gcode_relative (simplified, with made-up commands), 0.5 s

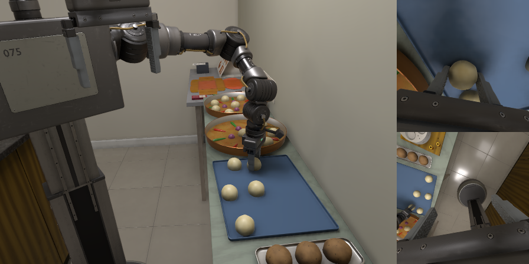R 481 64 487, 0 0 -100, 0 -100 0, 110. L 315 566 21, 0 0 -100, 40 -92 0, 53. Base. Camera 909 -89 578, -74 51 -43, 59 80 -6

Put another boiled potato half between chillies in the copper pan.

T2 G91 G1 X-14.4 Y9.3 Z47.4 A0.0 B0.0 C0.0 S50.0
